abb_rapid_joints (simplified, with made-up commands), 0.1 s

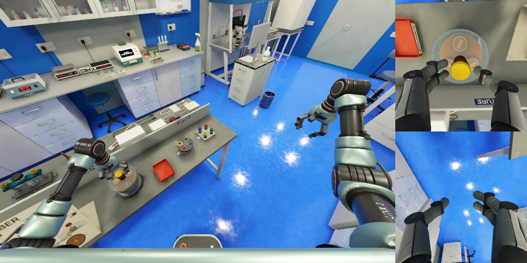R joints 44 39 72 32 -114 -41, 564 -527 333, 8 -2 -100, 88 46 6, 45, tips 0 -31 146, 12 30 147, -12 31 147. L joints 1 39 105 40 -103 -46, 420 405 161, 0 0 -100, -57 82 0, 47, tips 0 33 146, 12 -32 147, -12 -31 147. Torso joints 928. Base. Head 0 48. Camera 133 -1 808, 67 0 -75, 0 -100 0
T_ROB_R: MoveAbsJ [43.7,39.4,71.5,31.6,-113.6,-40.7], v10, fine, tool0;
T_ROB_R: g_MoveTo 44.9;
T_ROB_R: Set_thumb [0.0,-31.4,145.6];
T_ROB_R: Set_index [11.5,30.2,146.6];
T_ROB_R: Set_middle [-11.5,30.8,146.9];
T_ROB_L: MoveAbsJ [1.2,38.7,105.2,39.7,-102.8,-45.7], v10, fine, tool0;
T_ROB_L: g_MoveTo 47.1;
T_ROB_L: Set_thumb [0.0,32.6,145.6];
T_ROB_L: Set_index [11.5,-31.9,146.8];
T_ROB_L: Set_middle [-11.5,-31.3,146.8];
Set_torso [928.4];
Set_base [0.0,0.0,0.0];
Set_head [-0.1,48.1];

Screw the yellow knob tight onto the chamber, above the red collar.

T_ROB_R: MoveAbsJ [43.7,39.4,71.5,31.5,-113.5,-40.8], v10, fine, tool0;
T_ROB_R: g_MoveTo 45.1;
T_ROB_R: Set_thumb [0.0,-30.7,145.6];
T_ROB_R: Set_middle [-11.5,30.4,146.9];
T_ROB_L: MoveAbsJ [1.3,38.4,105.3,39.4,-103.2,-17.9], v20, fine, tool0;
T_ROB_L: g_MoveTo 46.8;
T_ROB_L: Set_thumb [0.0,32.0,145.9];
T_ROB_L: Set_index [11.5,-31.7,146.9];
T_ROB_L: Set_middle [-11.5,-32.0,146.8];
Set_head [0.1,48.1];
